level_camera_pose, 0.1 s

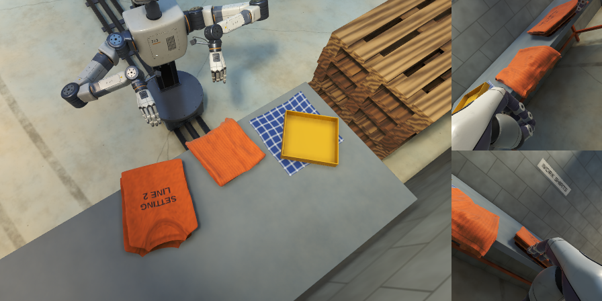R -314 1148 677, 24 84 -50, 34 -55 -76, 96, tips 15 -12 123, 21 106 124, 4 107 125, -13 107 121, -27 101 104. L -35 1145 906, 3 99 -17, -15 17 97, 0, tips 15 -44 123, 21 -52 126, 5 -49 125, -12 -51 121, -28 -88 109. Base. Camera 2006, 2 91 40, 100 -2 0
R422787419524584450534445424096t500500500i500500500m500500500r500500500l500500500 L491786476503599483485517597000t500500500i500500500m500500500r500500500l500500500 B500500500

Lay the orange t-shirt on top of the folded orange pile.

R422793419m500501500l499503498 L491792476t502488495i499510496m499503498l500499500
